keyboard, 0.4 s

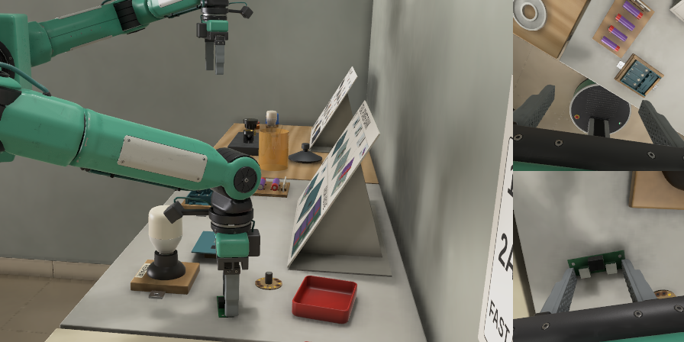R -32 445 885, 0 100 0, -10 0 100, 60. L -107 139 1581, 0 100 0, 28 0 -96, 110. Camera 460, 1 25 97, 100 -2 0

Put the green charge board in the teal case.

R> w1 x36
